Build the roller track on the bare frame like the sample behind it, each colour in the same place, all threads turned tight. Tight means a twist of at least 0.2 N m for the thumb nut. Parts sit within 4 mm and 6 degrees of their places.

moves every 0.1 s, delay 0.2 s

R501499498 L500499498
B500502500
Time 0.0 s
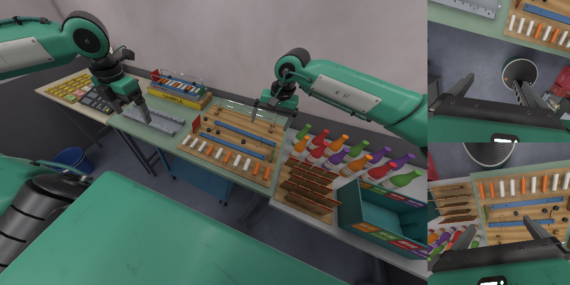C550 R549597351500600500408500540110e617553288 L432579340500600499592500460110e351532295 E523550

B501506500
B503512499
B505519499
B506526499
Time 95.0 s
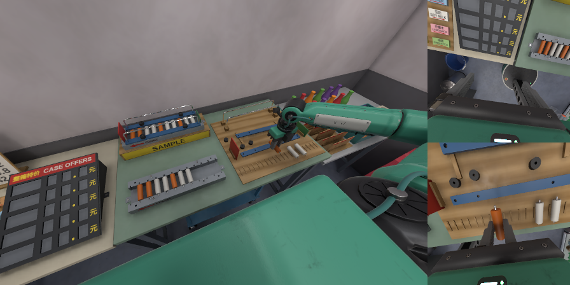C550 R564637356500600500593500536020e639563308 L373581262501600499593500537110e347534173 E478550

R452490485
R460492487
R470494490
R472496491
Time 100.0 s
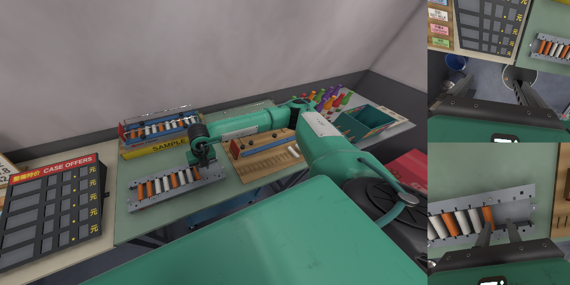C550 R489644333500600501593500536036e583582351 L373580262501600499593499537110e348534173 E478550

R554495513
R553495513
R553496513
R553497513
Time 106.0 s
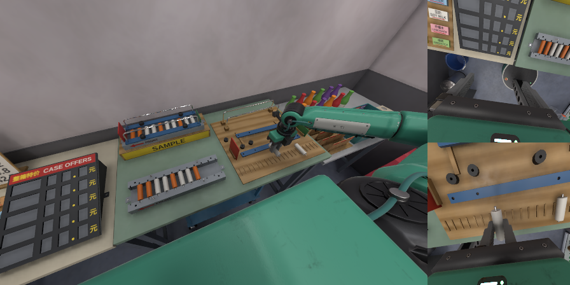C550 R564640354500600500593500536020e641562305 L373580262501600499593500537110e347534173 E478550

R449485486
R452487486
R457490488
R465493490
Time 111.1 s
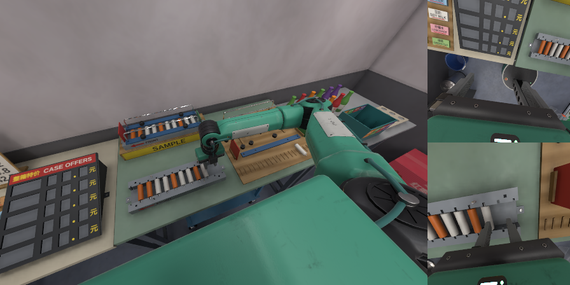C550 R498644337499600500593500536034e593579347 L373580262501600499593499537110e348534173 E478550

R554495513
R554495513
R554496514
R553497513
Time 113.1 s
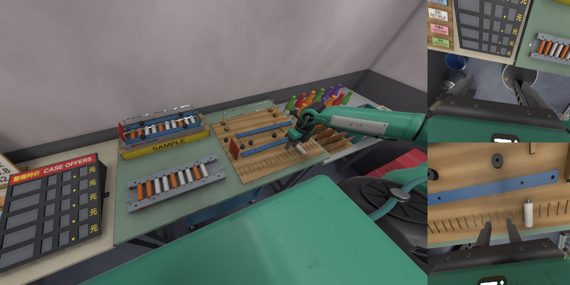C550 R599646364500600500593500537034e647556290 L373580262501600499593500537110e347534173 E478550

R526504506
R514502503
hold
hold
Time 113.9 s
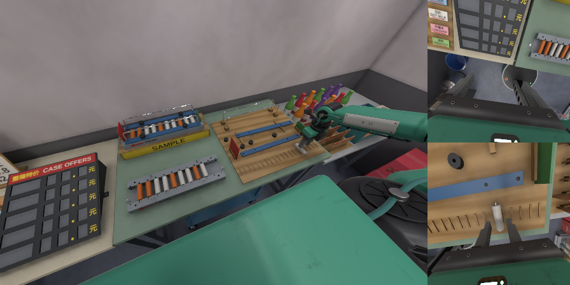C550 R614648367500600500593500537034e648555289 L373579262501600499593500537110e347533173 E478550

R498499499
hold
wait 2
R500503499
R501508499
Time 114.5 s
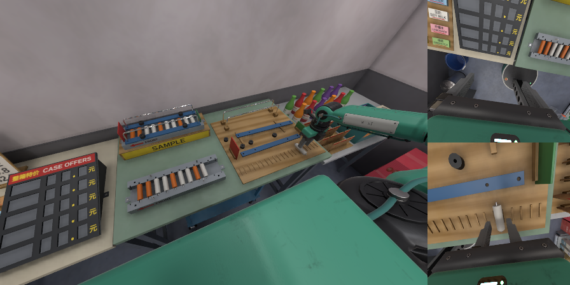C550 R614647367500600500593500537034e648555289 L373579262501600499593500537110e347533173 E478550

R501514500
R501516500
R500515499
R500511499
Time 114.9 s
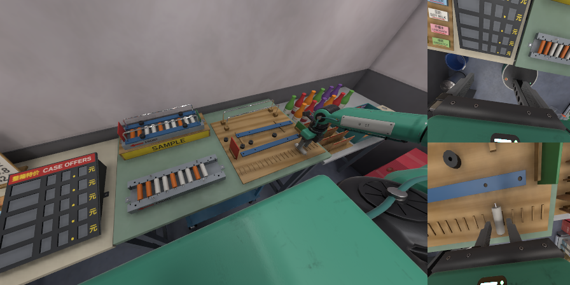C550 R614653368500600500593500537034e647556291 L373579262501600499593500537110e347533173 E478550

hold
hold
hold
R500499499500500500478
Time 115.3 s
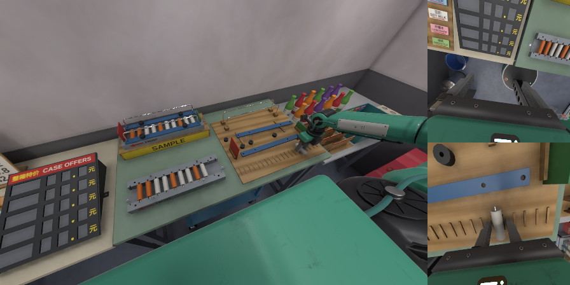C550 R614656368500600500593500537034e646557292 L373579262501600499593500537110e347533173 E478550

hold
hold
hold
R500496499
R500490499
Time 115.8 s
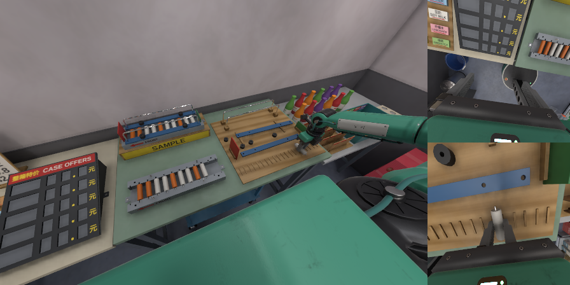C550 R614656368500600500593500537020e647557292 L373579262501600499593500537110e347533173 E478550

R494482497
R484476495
R471476492
R458481489
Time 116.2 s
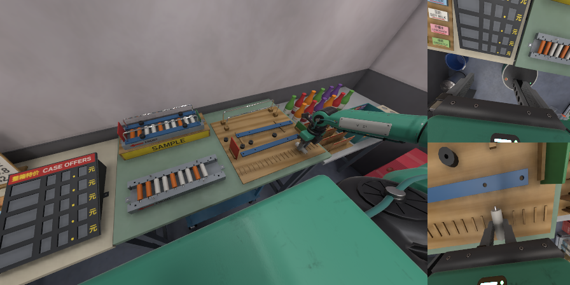C550 R612651367500600500593500537020e647555290 L373579262501600499593500537110e347533173 E478550

R453487487
R456490488
R464492489
R471493492
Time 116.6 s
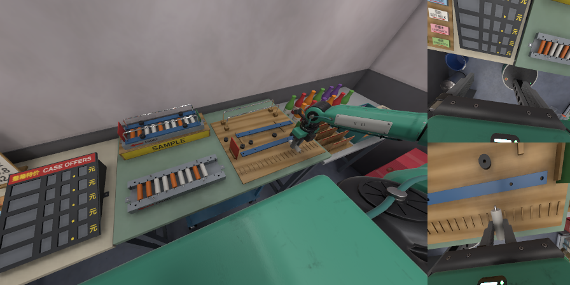C550 R595644363500600500593500536020e646556293 L373579262501600499593500537110e347533173 E478550

R471493492
R463491490
R455489488e491507522
R449489486e488508528
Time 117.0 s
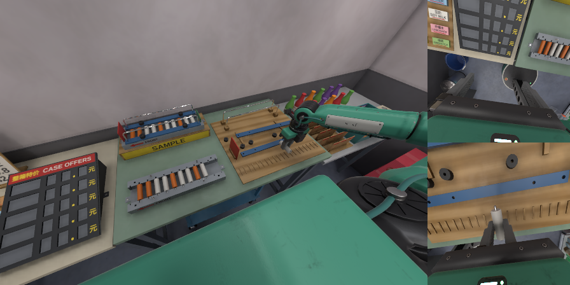C550 R582641360500600500593500536020e644559298 L373579262501600499593500537110e347533173 E478550

R447488486e484507532
R448487486e480509534
R448486486e477509536
R449487485e474508537
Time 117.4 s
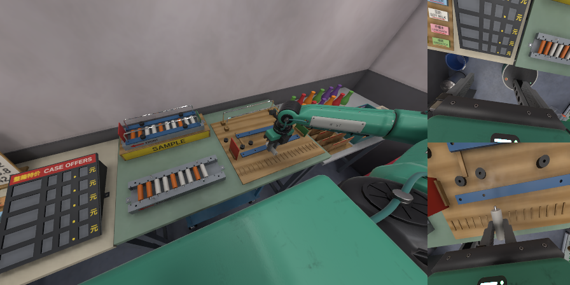C550 R560638354500600501593500536020e638563310 L373581262501600499593500537110e347534173 E478550

R455488487
R464492490
R470494491
R472495492
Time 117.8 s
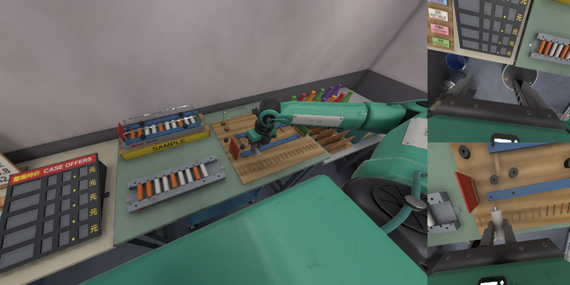C550 R540633349500600500593500536020e628566324 L373581262501600499593500537110e347534173 E478550

R467499491
R457504488
R450510486e454513535
R448514486
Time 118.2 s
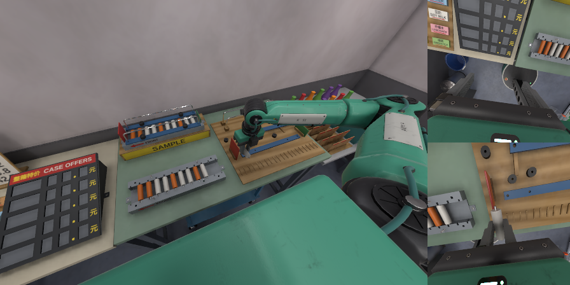C550 R527632346500600500593500536020e616570335 L373580262501600499593500537110e347534173 E478550

R450517487
R451518486
R459519488
R470521491
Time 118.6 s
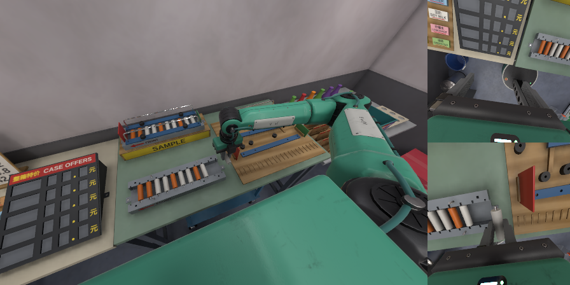C550 R505638340500600500593500536020e595577347 L373580262501600499593500537110e348534173 E478550

R483521494
R493517497e490507502
R499511499
R502505500
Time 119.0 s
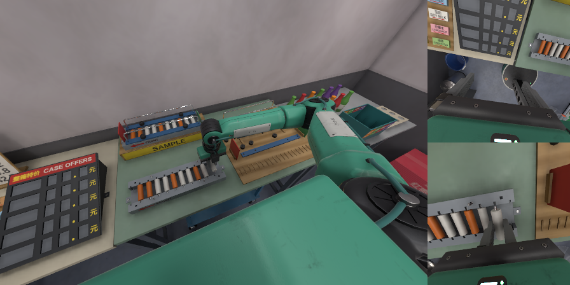C550 R493648337500600500593500536020e585582350 L373580262501600499593500537110e348534173 E478550

hold
hold
hold
hold
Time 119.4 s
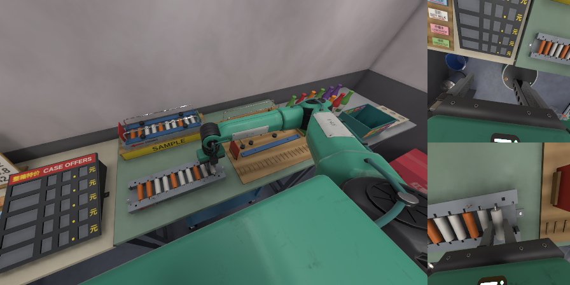C550 R493649337500600500593500536020e585583350 L373580262501600499593500537110e348534173 E478550

hold
R502499500
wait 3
R501503499
R501506499
R501509499500500501500
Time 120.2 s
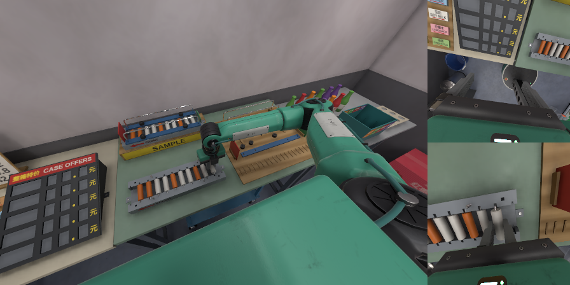C550 R494650337500600500593500536020e585583350 L373580262501600499593500537110e348534173 E478550

R501509499
R501509500
R501507500
hold
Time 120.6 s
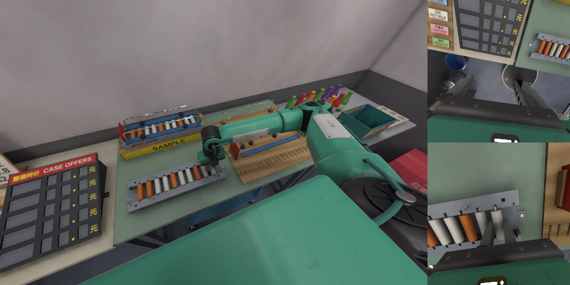C550 R493653337499600500593501536020e585585349 L373580262501600499593500537110e348534173 E478550

hold
R501499499
hold
R501500499500500500510
R501500500500500500508
R501499500
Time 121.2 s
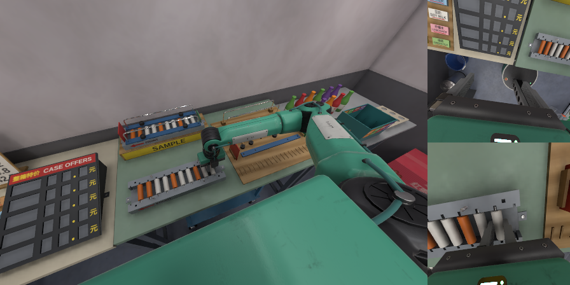C550 R493655337499600500593501536020e585585349 L373580262501600499593500537110e348534173 E478550

hold
R501498499
R501493499
R502486500500500500504
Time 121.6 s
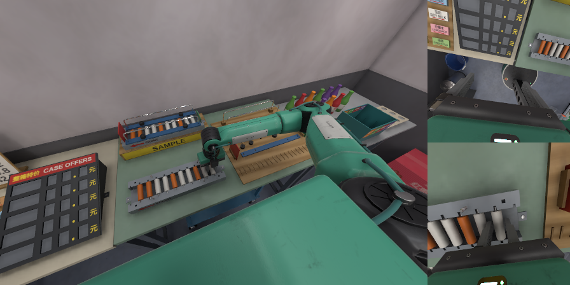C550 R493654337499600500593501536028e585585349 L373580262501600499593500537110e348534173 E478550

R508475503501496500500
R516468506501492499511
R525467511500487499500
R533472514500483499506
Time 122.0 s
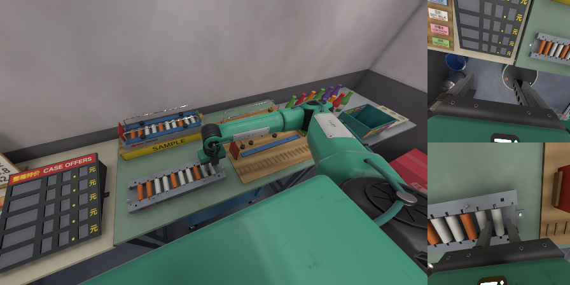C550 R495647338499600501592501540041e589580349 L373580262501600499593500537110e348534173 E478550

R537476516500481500500e538478486
R537480516500481500500e536480484
R534485515500483500500e531483484
R530489513500485500500
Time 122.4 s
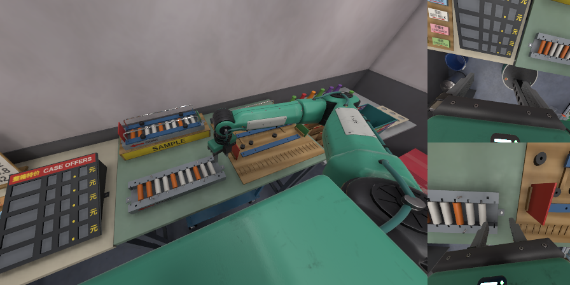C550 R509636344500600501579500561047e603571343 L373580262501600499593500537110e348534173 E478550

R526493512500486500500
R525496511500487500500
R529498513500485500500
R534500515500482500500
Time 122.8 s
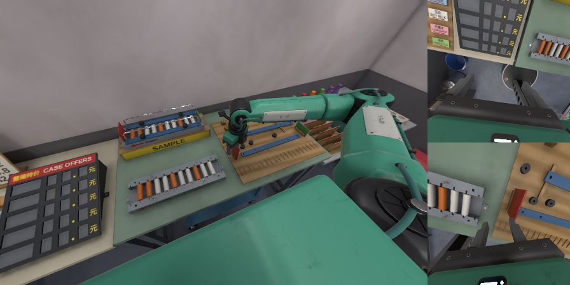C550 R521632350499600501564500577047e614567337 L373580262501600499593500537110e348534173 E478550

R536504516500481500500
R537507516500481500500
R537510516500481499500
R536512515500481499500
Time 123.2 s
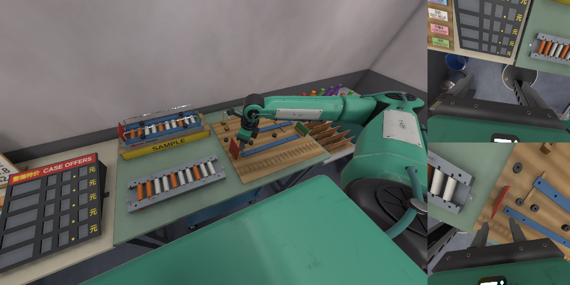C550 R536633357499600501539500592047e624566327 L373580262501600499593500537110e347534173 E478550

R536512516500480500500
R537512516500480500500
R537513516500481500500
R536513516501481500500
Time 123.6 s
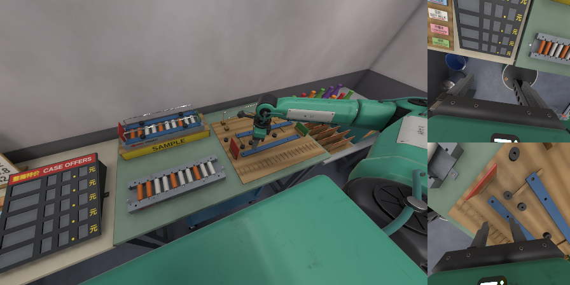C550 R550638363500600500515500599047e632565319 L373580262501600499593500537110e348534173 E478550

R536513516501481500500e509495488
R536512516500481500500
R535511515500481500500
R532511514500482500500
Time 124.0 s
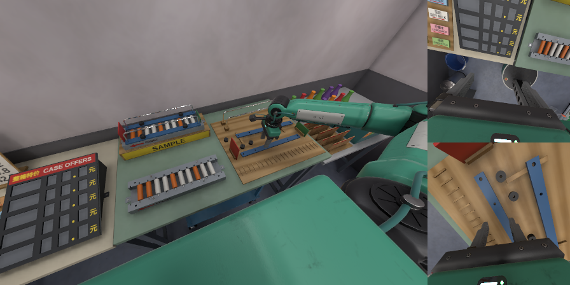C550 R565644370500600500487500599047e636563313 L373580262501600499593500537110e347534173 E478550

R525508511501487500500
R516505507501492500500
R507502502500496499500
R502500500
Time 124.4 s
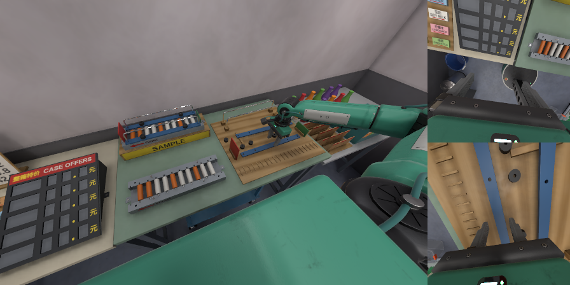C550 R577648376499600500466499594047e637563311 L373580262501600499593500537110e347534173 E478550

hold
hold
hold
hold
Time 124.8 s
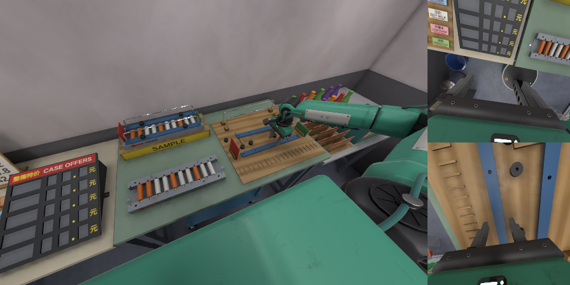C550 R578649376500600500464500593047e637563311 L373580262501600499593500537110e347534173 E478550

hold
R499499499
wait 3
R500503499
R500509499
R500515499
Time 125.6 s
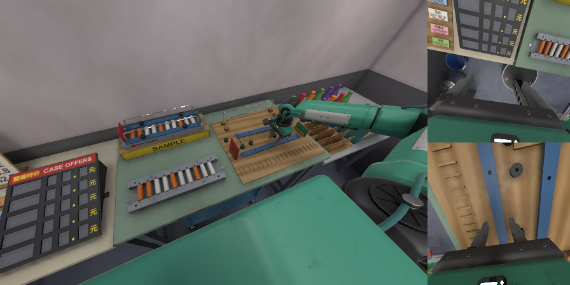C550 R578649376500600500464500593047e637564311 L373580262501600499593500537110e347534173 E478550

R500517499
R501515499
R501511499
R500506498
